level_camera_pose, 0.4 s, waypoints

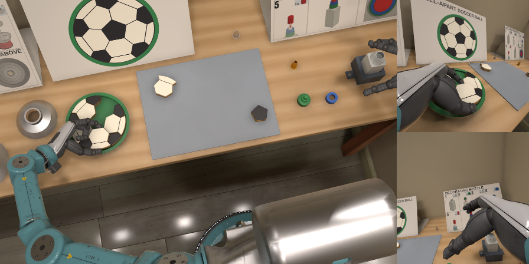R 407 1081 430, -78 59 20, 15 -13 98, 96, tips 15 -12 123, 21 106 124, 4 106 125. L -278 1316 316, 80 60 3, 4 0 -100, 36, tips 15 -11 124, 15 -81 125, 6 -44 67. Base. Camera 1352, 0 97 25, 100 0 0
R602770357422559520515487598096t500500500i500500500m500500500 L431829329580560503504500400036t500500500i500500500m500500500 B500500500

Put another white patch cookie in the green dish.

L430831329580560504505500400021t500496499i500504500
